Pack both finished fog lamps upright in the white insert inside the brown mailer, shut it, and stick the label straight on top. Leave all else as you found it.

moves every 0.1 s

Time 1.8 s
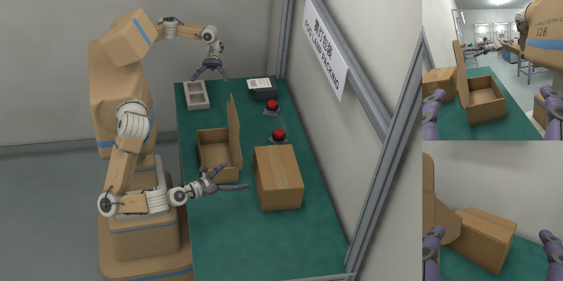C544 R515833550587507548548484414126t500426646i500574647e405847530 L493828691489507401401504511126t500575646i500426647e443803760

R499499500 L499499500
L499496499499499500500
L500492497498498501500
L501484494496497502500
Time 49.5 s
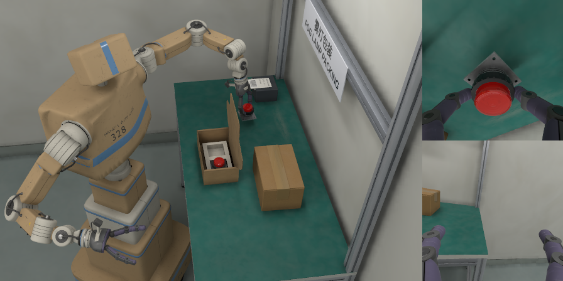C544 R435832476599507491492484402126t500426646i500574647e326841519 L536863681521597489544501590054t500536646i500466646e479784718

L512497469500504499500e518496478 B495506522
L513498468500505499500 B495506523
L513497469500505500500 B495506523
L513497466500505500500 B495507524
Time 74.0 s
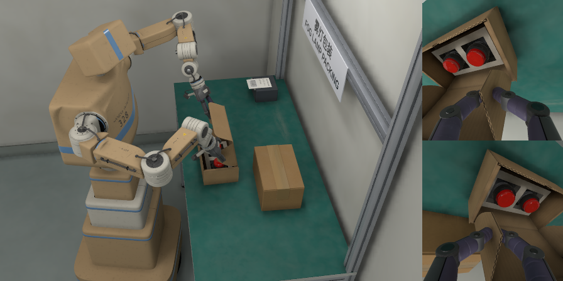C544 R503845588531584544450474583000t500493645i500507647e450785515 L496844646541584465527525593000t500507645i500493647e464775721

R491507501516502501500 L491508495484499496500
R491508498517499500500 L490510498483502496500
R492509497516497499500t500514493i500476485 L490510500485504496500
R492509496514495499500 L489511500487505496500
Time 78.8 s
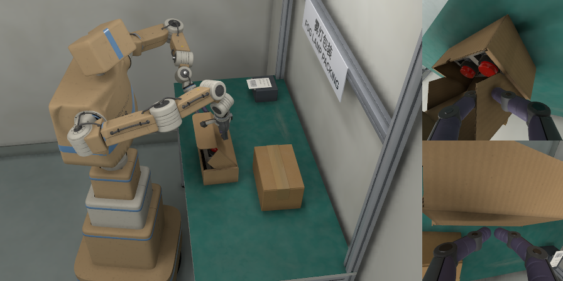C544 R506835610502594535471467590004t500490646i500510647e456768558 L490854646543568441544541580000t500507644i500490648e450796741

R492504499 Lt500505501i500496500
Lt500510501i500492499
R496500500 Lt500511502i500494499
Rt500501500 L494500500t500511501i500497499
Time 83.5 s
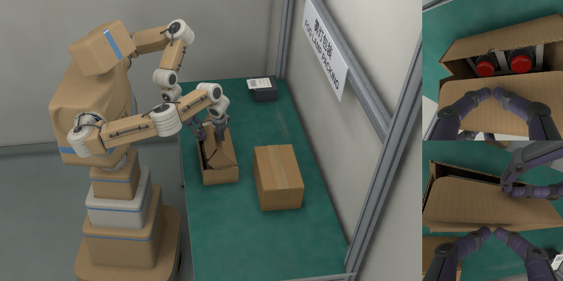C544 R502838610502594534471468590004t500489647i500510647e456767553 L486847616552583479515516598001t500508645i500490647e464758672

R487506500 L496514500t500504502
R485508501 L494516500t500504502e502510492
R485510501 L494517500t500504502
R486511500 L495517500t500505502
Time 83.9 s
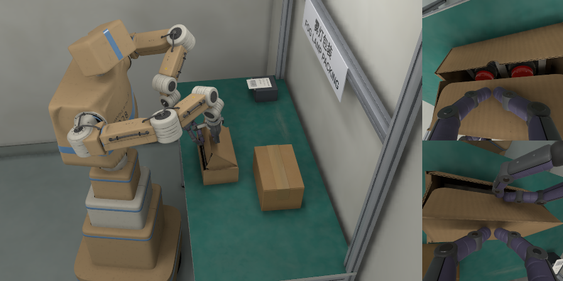C544 R497841610502594534471468590004t500490646i500510647e457770548 L484854616552583479515516598002t500509646i500490647e464762668

R488511500 L496516500
R489510500t500501499 L497515500
R491508500 L498512501
R494505499 L498507501
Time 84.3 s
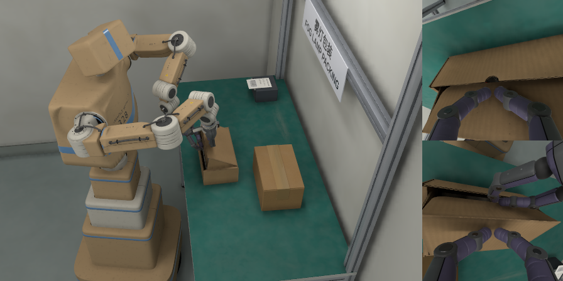C544 R493846610502594535471467590002t500491645i500510647e457773545 L483860616552583479515516598004t500510646i500490647e465767666

hold
Rt500499501
hold
hold
Rt500498501 L499497501
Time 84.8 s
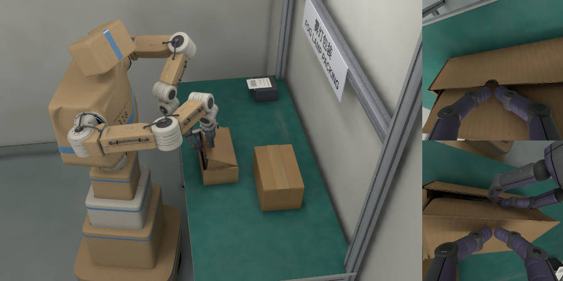C544 R492846610502594535471467590002t500491645i500510647e457773544 L482861616552583479515516598004t500511646i500490647e465768666

L498494501
L495488502
R498500501t500497501 L492482504t500501500
R496503500 L489477509499500500500
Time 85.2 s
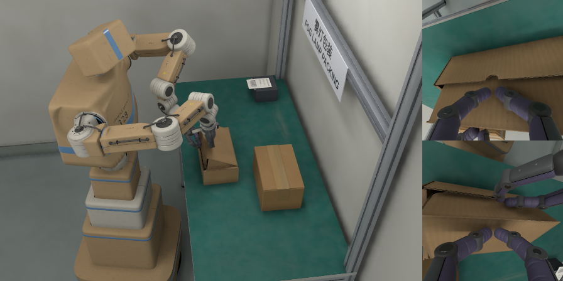C544 R492846610502594535471467590002t500491645i500510647e457773544 L480856617552583478515516598005t500511647i500490647e464765666

R494506499 L489473516498499501500t500507500i500494500
R492510498t500497502 L494472526496497502500t500512499i500488500
R490513498 L501474534495495503500t500509499e501480548
R491516499 L509478541493494504500i500492500e502488565
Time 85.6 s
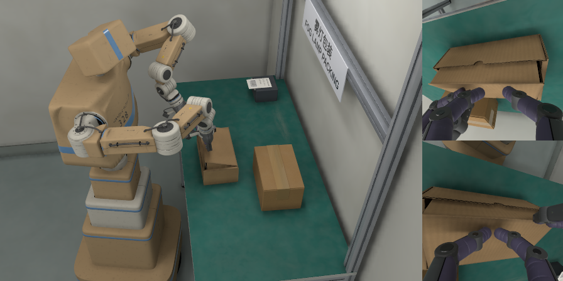C544 R490851609502594535471467590003t500490646i500510647e457776542 L479846628550583476510523597025t500522646i500480647e464756678

R492517499t500497501 L515483547491493504500e500499581
R494517500 L519490550489492504500e495512589
R495515500 L520496550489491504500
R497510500 L520500549489490504500
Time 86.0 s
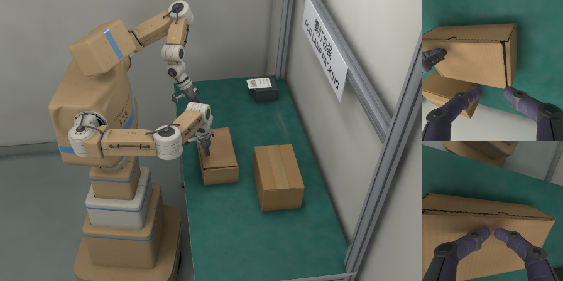C544 R488858609502594534471467590004t500489647i500510647e458781540 L488842648548582469497537593028t500523646i500478647e462759713

R497508499 L521504550488489504500
R498505499t500499500 L522507549487489503500
L523509549487488502500
L523510548486487502500
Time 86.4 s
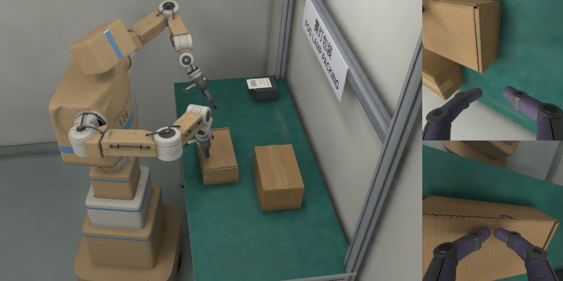C544 R488860609502594534471468590004t500489646i500510647e458782540 L497845667550578463482551584028t500523646i500478647e448774743

L522511546486487501500
Rt500499500 L522512546486487500500
Rt500500501 L521512547485487500500
Rt500501500 L521511547485487499500
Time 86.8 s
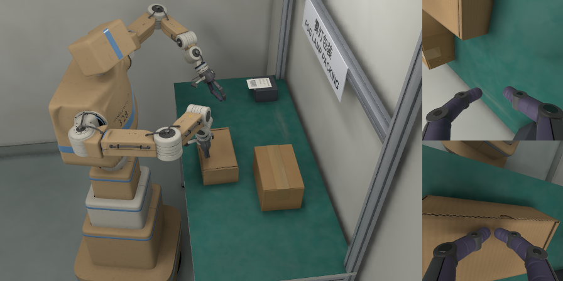C544 R488860609502594534471468590004t500489646i500510647e458782540 L507851686556571457466567566028t500523646i500478647e431785755

L521511548485486498500
L521509548486486498500
L521508549485487497500
L520507548485487496500e496505502
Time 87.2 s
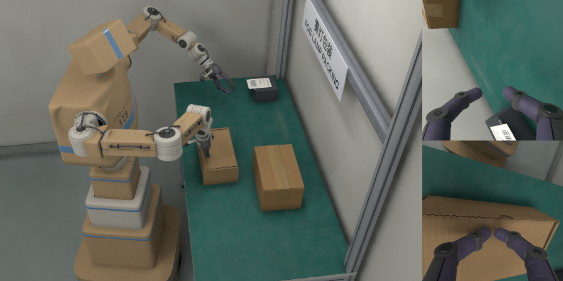C544 R488860609502594534471468590003t500490646i500510647e458782540 L518856709567559454457581540028t500523646i500478647e423789758

L519506548485487496500
L520506549484487496500
L518509547484487496500
L516509543485488495500
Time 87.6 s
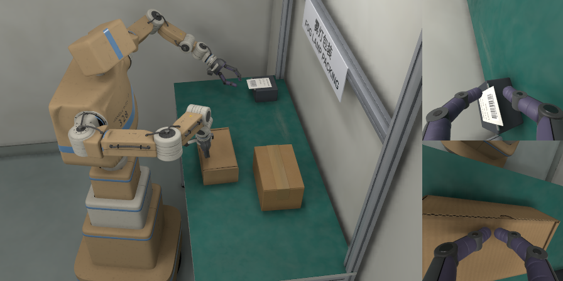C544 R488860609502594534471468590003t500490646i500510647e458782540 L527859730578545456456589512028t500523646i500478647e425793758

L513508535487490495500
L508506524490492496500
L504503515494494497500
L501500506497497498500
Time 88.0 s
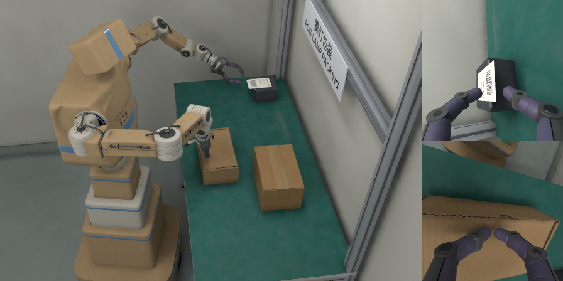C544 R488860609502594534471467590003t500490646i500510647e458782540 L531862740584536458459591496028t500523646i500478647e429800755

L500498501
hold
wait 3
R500500499 L499497498
hold
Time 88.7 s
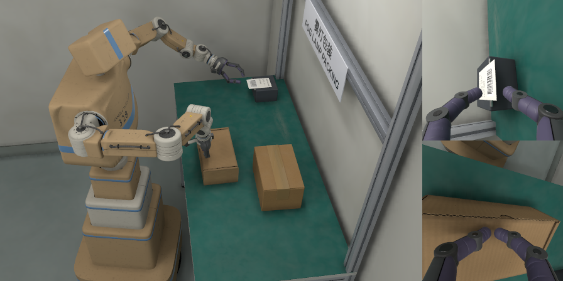C544 R488860609502594534471467590003t500490646i500510647e458782540 L531862740584535458460591496028t500523646i500478647e429801755

L499497498
hold
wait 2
R499496499 L502499497
R500492499 L507501495500499500500
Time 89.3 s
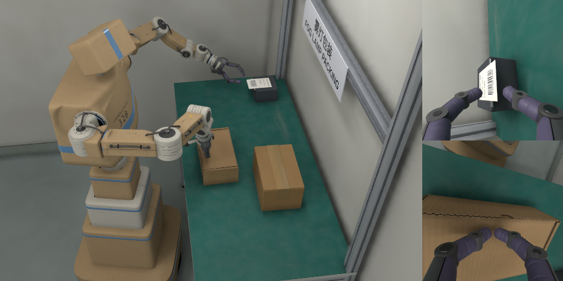C544 R488860609502594534471468590003t500490646i500510647e458782540 L531862740584535458460591496028t500523646i500478647e430801754

R503485495 L514504493
R507481489 L517505492
R514478480 L518505490500499500500
R520477472 L516505490t500495500i500505500
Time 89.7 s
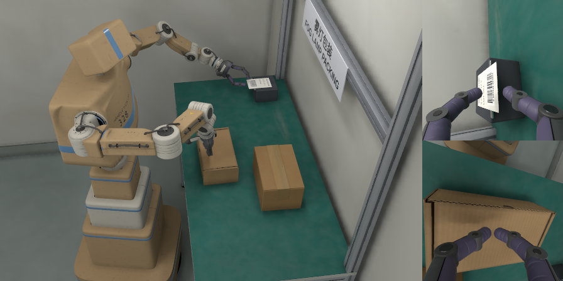C544 R490854606502594534472467590003t500490646i500510647e457778538 L537864737584535459460591495028t500523646i500478647e435805750

R526477466 L511503493t500490500
R528479464 L506501496t500495500i500505500
R526481466 Lt500495500i500505500
R522484471 Lt500495500i500505500
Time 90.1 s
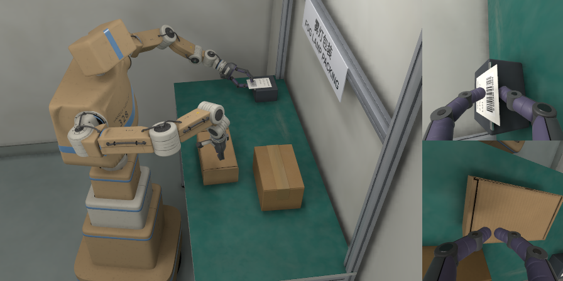C544 R502846592502594535471467590003t500490646i500510647e456772536 L542866735584535459459591495016t500515646i500483647e438807747

R515489479 Li500505500
R509493487 Lt500495500i500505500
R504496493 Lt500495500i500505500
Lt500495500i500505500
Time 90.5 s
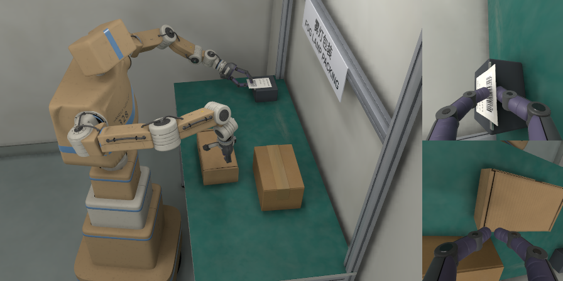C544 R508841584502594535471467590003t500490646i500510647e456770539 L542867735584535460459591495003t500508646i500489647e438807747

Lt500496500i500505500
Lt500499500i500501500
L499498498t500496498i500507497
Lt500492495i500513493
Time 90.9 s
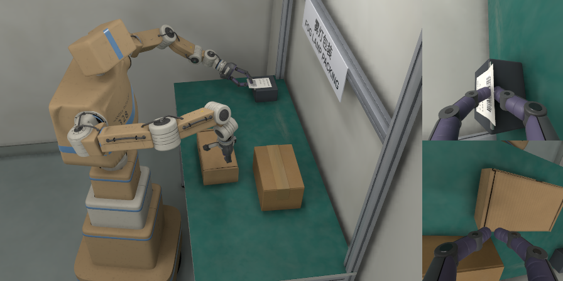C544 R508842584502594534471467590003t500490646i500510647e456770539 L542866735584535460460591495000t500506646i500491647e438807747

R497499499 Lt500490495i500516492
L499499498
R497499499 Li500516493
hold
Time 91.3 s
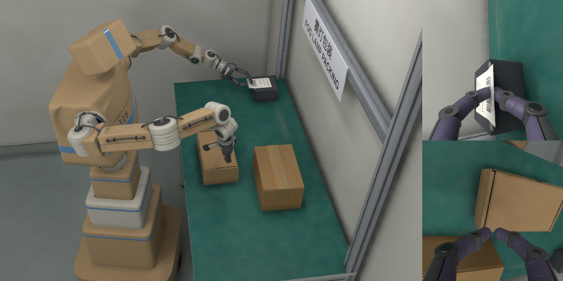C544 R508842584502594534471467590003t500490646i500510647e456770539 L542867735585535460460591495000t500505645i500492646e439808747

hold
L497497498
L496497498
L493496497
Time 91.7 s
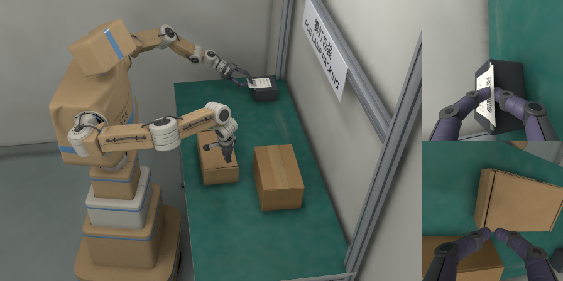C544 R508842584502594534471467590003t500490646i500510647e456770539 L542866735585535460460591495000t500505645i500492646e438807748

L489493497e498492504
L484490496
R497499499 L483486497
L482485493
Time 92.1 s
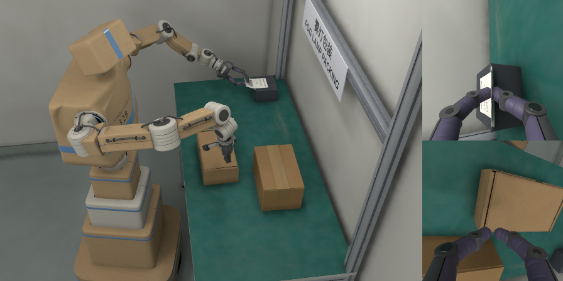C544 R508842584502594534471467590003t500490646i500510647e456770538 L537863734585535460460591495000t500505645i500493646e434802751

L482482487501500499500
L482480475501500498500
L483480465501501497500
L483481456501501497500
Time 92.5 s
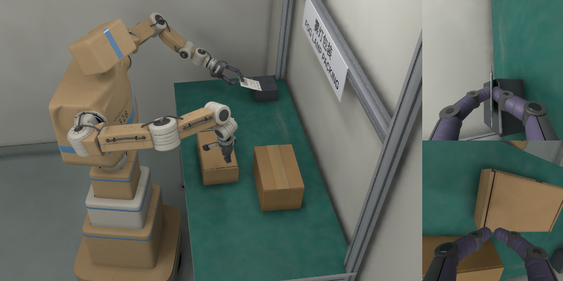C544 R508842584502594534471467590003t500490646i500510647e456770539 L530856725585534460462592496000t500505645i500493646e427796757

L483484451500501497500
L482487448500501496500
L482489448500500496500
L481491448500500497500e511505495
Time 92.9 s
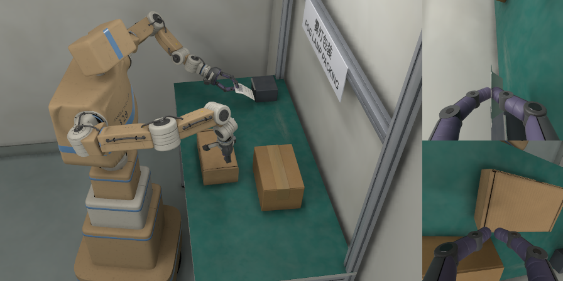C544 R508842584502594534471467590003t500490646i500510647e456770539 L523851704587530461466594496000t500505645i500493646e425796757

L479493448501501497500e515507493
L478494449501500497500e519511490
L477497450500500497500e522518486
L476497449500500497500e525524481
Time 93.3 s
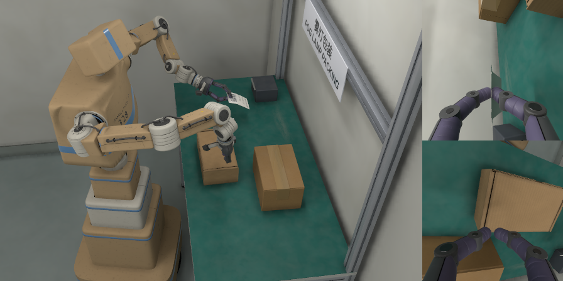C544 R508842584502594534471467590003t500490646i500510647e456770539 L514849683588527461470595497000t500505645i500493646e432800753

L477496449500500497500e526529477
L479493448e527533470
L480492448500500498500e526539463
L480492447500500498500e519549456
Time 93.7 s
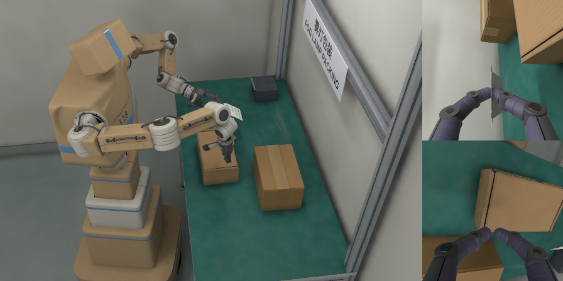C544 R508842584502594534471468590003t500490646i500510647e456770539 L505847662589525461472596497000t500505645i500493646e443814741

L479494448500500498500e505559451
L479495455e491559451
L480496463500499498500e482552454
L485497473e483536464
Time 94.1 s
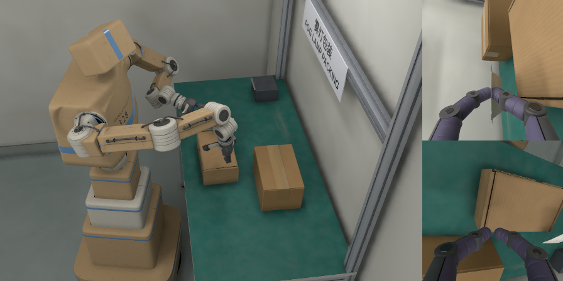C544 R508842584502594534471467590003t500490646i500510647e456770539 L497846643589524461473596497000t500505645i500493646e440838721

L490498484e488521477
L495499493
hold
L499498499500500499500
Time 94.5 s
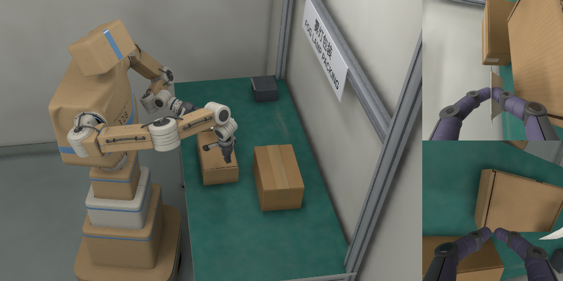C544 R508842584502594534471467590003t500490646i500510647e456770539 L494846639589523461474596497000t500505645i500493646e437844715

hold
hold
hold
hold
L498498501
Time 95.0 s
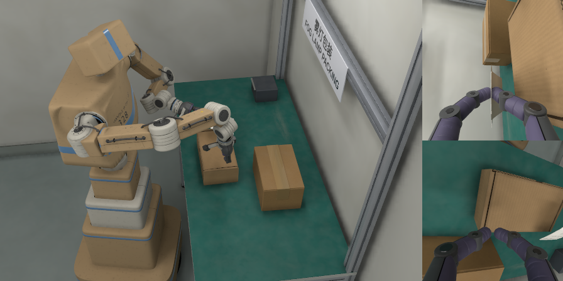C544 R508842584502594534471467590003t500490646i500510647e456770539 L494846639589523461474597497000t500505645i500493646e436844715

hold
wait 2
R498499499
R498499498 L499498499 B500499502
R498499497 L500498498500501500500 B499499505
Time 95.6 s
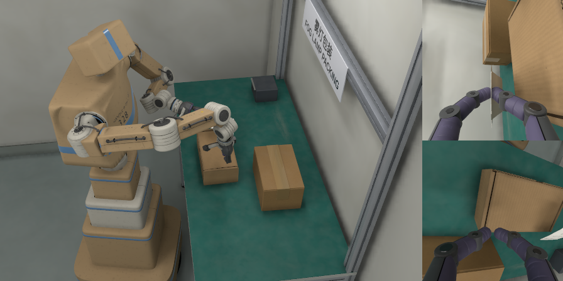C544 R508842584502594534471467590003t500490646i500510647e456770539 L494846639590523462474597497000t500505645i500493646e436844715

R497499496500501500500 L501498496500502500500 B499498507
R497499495500502500500 L502499496500502500500 B498497509
R498499493500503500500 L502499495500502500500 B498496511
R497499492500503500500 L503498494500503500500 B498496513
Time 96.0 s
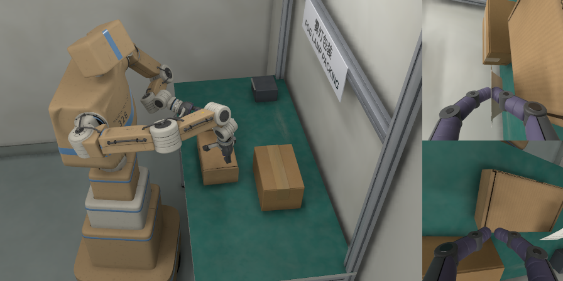C544 R508842584502594534471467590003t500490646i500510647e457770537 L494846639589522461474597497000t500505645i500493646e435842717

R497498491500503500500 L504498493500504500500 B498495515
R497499490500504500500 L504499492501504500500 B497494517
R497499490500504500500 L504498491500504500500 B497493519
R497498488500504500500 L505498491500504500500 B497493520
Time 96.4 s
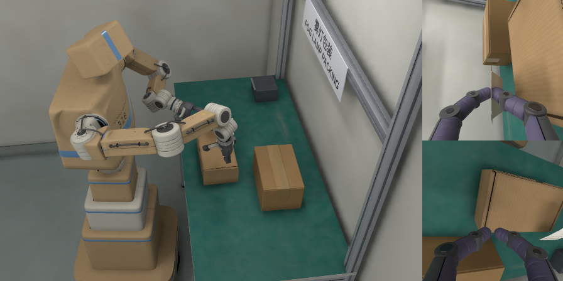C544 R508842584502594534471467590003t500490646i500510647e459770533 L495846639589522461474597497000t500505645i500493646e433838719

R497498488500504500500 L506498491500505500500 B496493521
R497499488500504500500 L506499490500505500500 B496493522
R496499487500505500500 L505499490500505500500 B496492523
R497499487500505500500 L506498489500505500500 B496492525
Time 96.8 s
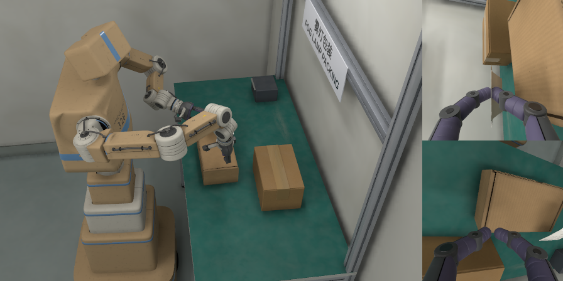C544 R508842584502594534472467590003t500490646i500510647e461771529 L495846639589522461474597497000t500505645i500493646e428833721

R497499486500505500500 L507498488500505500500 B496492525
R497499487500505500500 L506498489500506500500 B496492525
R497499487500505500500 L506498490500506500500 B496492524
R497499486500505500500 L506499490500505500500 B496491525
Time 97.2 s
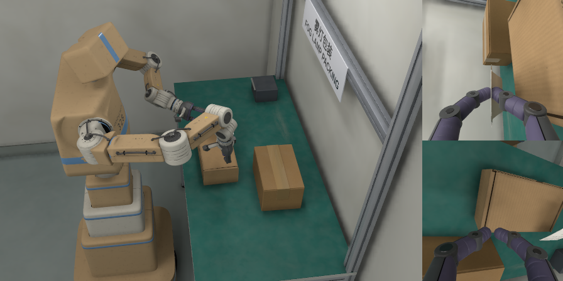C544 R508842584502594534472467590003t500490646i500510647e465772525 L495846639589522461475597497000t500505645i500493646e422828722

R496498487500505500500e497498489 L506499490500505500500e511487500 B496492523
R497499487500505500500 L507498489500505500500e511487500 B496492523
R497498488500504500500 L506498490500505500500 B496493522
R497499489500504500500 L505499491500505500500 B497493521
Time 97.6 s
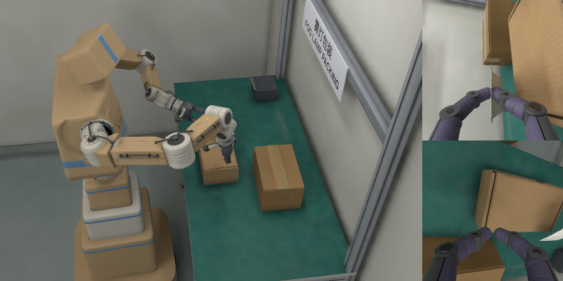C544 R508842584502594534472467590003t500490646i500510647e468771522 L495846639589522461475597497000t500505645i500493646e417824721

R497498489500504500500 L505499491500505500500 B497493520
R498499490500503500500 L505499492500504501500 B497494518
R498499491500503500500 L504498493500503500500 B497494517
R497498493500503500500 L503499494501503500500 B497495515
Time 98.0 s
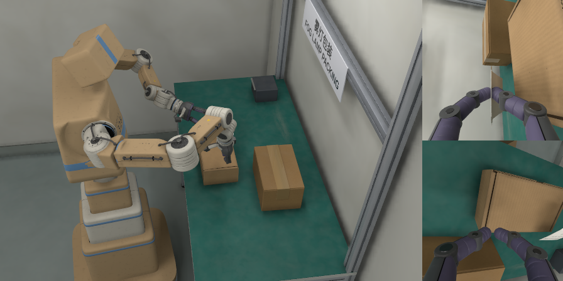C544 R508842584502594534472467590003t500490646i500510647e471772519 L494846639589522461475597497000t500505645i500493646e412822720

R498498493500503500500 L503499495500503500500 B498496513
R498498494 L502498496500502500500 B498497511
R498499496500502500500 L502499497500502500500 B499497508
R498499497 L501499498 B499498506
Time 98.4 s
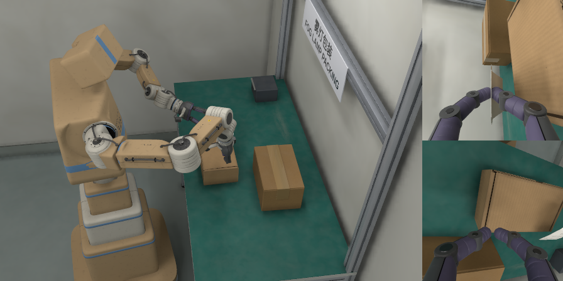C544 R508842584502594535472467590003t500490646i500510647e473772518 L495846639589523461474597497000t500505645i500493646e409821719

L500499498 B499499504
hold
L498498500
hold
hold
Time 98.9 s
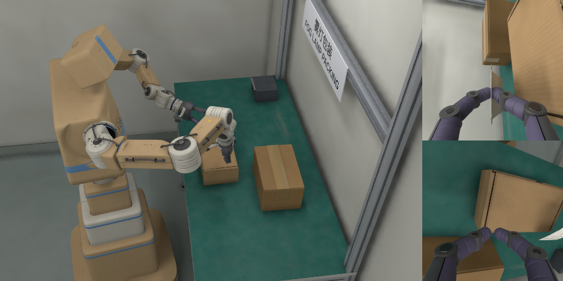C544 R508842584501594535472467590003t500490646i500510647e473772518 L494846639589523461474597497000t500505645i500493646e408821718

hold
L498498495
L497498488
L496498476
L496499468
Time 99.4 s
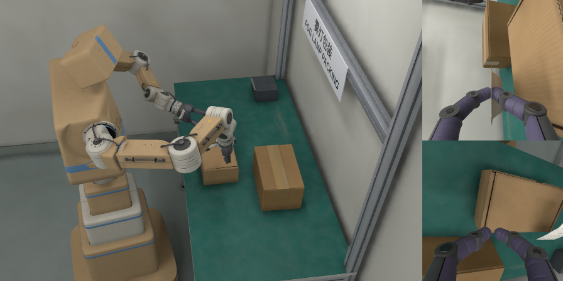C544 R508842584501594534472467590003t500490646i500510647e473772518 L494846634589523461474597497000t500505645i500493646e410823715

L496499465500499500500
L495499466e514511471
R499500503 L496501473e511507476
R499501508 L497504479499500501500e508505482
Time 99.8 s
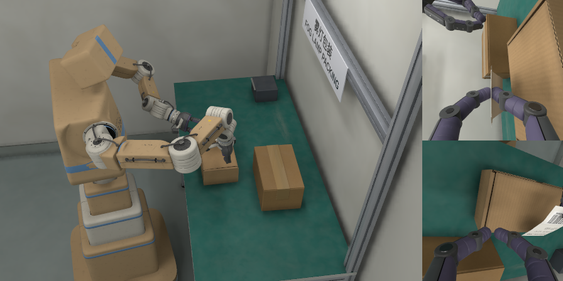C544 R508842584501594535472467590003t500490646i500510647e473772518 L493846622589523462474597497000t500505645i500493646e415828704

R499505518 L498510488499500505500
R500508528 L497515494499500508500
R501511536 L496516499498500512500
R501512539 L495515500497500514500
